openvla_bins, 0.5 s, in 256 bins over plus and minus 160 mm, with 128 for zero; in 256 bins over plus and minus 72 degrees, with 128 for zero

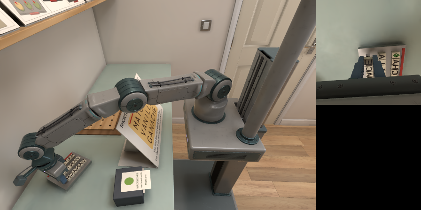R -398 306 671, 2 77 64, -91 -25 33, 19. Base. Camera 710, -3 -77 -64

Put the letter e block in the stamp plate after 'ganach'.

129 141 140 128 128 128 21 128 128 128
